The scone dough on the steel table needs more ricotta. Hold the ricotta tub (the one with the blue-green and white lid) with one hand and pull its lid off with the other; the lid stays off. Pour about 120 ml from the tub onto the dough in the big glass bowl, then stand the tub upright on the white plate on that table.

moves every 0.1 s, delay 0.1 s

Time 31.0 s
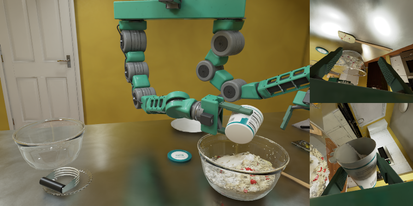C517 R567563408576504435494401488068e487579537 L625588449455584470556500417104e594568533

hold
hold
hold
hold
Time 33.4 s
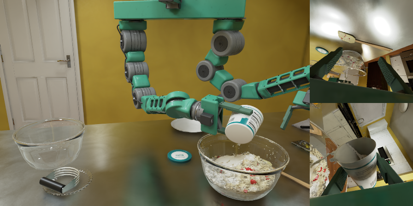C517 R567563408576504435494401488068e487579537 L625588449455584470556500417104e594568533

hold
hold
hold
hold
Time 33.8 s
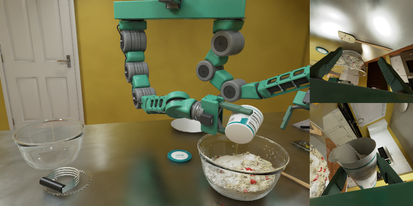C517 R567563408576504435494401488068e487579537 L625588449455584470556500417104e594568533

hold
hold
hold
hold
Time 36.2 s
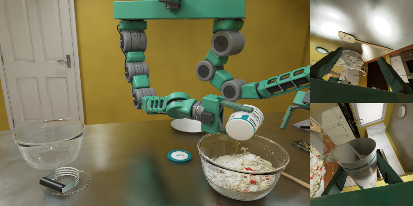C517 R568562409575501434498400497068e487580538 L625588449455584470556500417104e594568533

hold
hold
hold
hold
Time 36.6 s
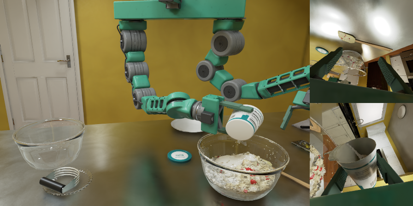C517 R568562409575501434498400497068e487580538 L625588449455584470556500417104e594568533

hold
hold
hold
hold
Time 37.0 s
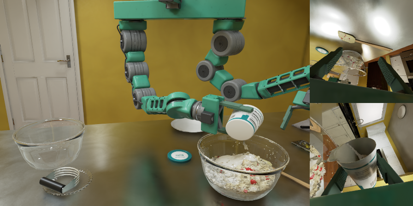C517 R568562409575501434498400497068e487580538 L625588449455584470556500417104e594568533

hold
hold
hold
hold
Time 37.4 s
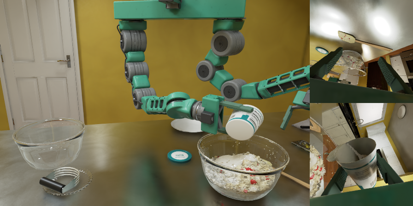C517 R568562409575501434498400497068e487580538 L625588449455584470556500417104e594568533

hold
hold
hold
hold
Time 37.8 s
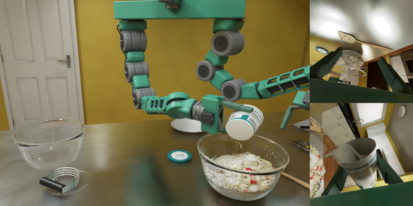C517 R568562409575501434498400497068e487580538 L625588449455584470556500417104e594568533

hold
hold
R500499501498500501500
R500498501496500502500
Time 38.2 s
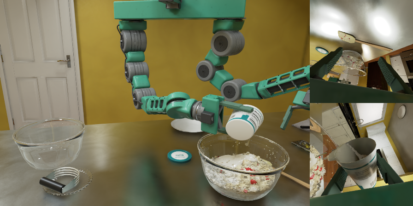C517 R568562409575501434498400497068e487580538 L625588449455584470556500417104e594568533

R501498502495500503500
R501497501496500502500
R501498501497500501500
hold
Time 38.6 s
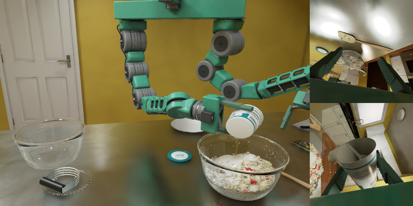C517 R568562410575499434501400502068e487580538 L625588449455584470556500417104e594568533

hold
hold
hold
hold
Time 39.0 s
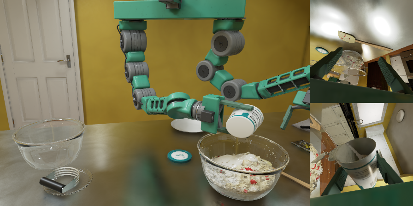C517 R568562410575499434501400503068e487581539 L625588449455584470556500417104e594568533

hold
hold
hold
hold
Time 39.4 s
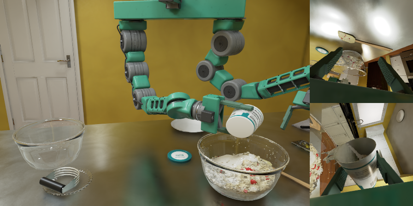C517 R568562410575499434501400503068e487581539 L625588449455584470556500417104e594568533

hold
hold
hold
hold
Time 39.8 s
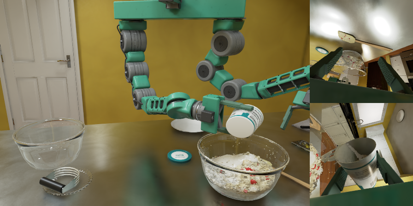C517 R568562410575499434501400503068e487581539 L625588449455584470556500417104e594568533

R500500499502500499500
R499501498505500498500
R498503496509500496500
R497505495513500494500
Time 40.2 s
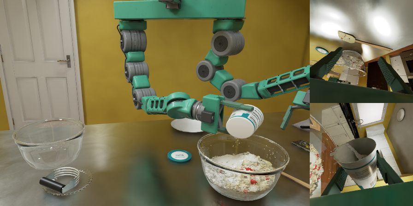C517 R568562410575500434500400501068e487580538 L625588449455584470556500417104e594568533

R497506495516500492500
R498506495518500491500
R498505495518500491500
R498505495518500491500
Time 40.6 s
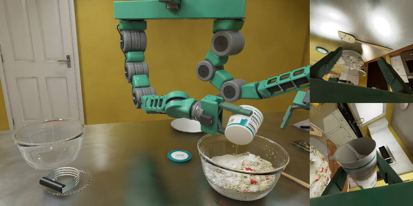C517 R567564408576505435491402481068e487579537 L625588449455584470556500417104e594568533

R498504496517500492500
R499502497516500492500
R499501498512500494500
R499500499508500496500
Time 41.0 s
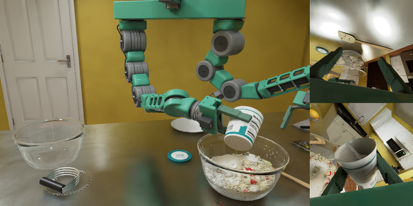C517 R566566406577512437480411459068e487576534 L625588449455584470556500417104e594568533

hold
hold
R500499500500500500500
hold
